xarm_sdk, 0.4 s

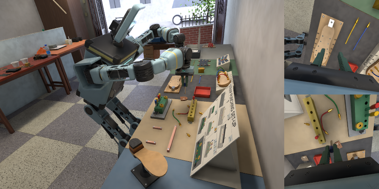R 571 0 937, 1 1 -100, -100 1 -1, 12. L 474 348 953, 0 1 -100, 99 13 0, 43. Base. Camera 732 -1025 1443, -37 80 -47, 93 36 -12
right.set_servo_cartesian([570.6, 0.1, 937.0, -179.5, 0.7, -90.4])
right.set_gripper_position(96)
left.set_servo_cartesian([474.4, 348.4, 952.9, 179.8, -0.3, 97.3])
left.set_gripper_position(331)
base.move(0.0, 0.0, 0.0)

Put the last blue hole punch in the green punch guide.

right.set_servo_cartesian([469.2, -13.2, 942.1, -180.0, 0.7, -90.5])
right.set_gripper_position(73)
left.set_servo_cartesian([474.4, 348.3, 952.8, 179.6, -0.3, 97.2])
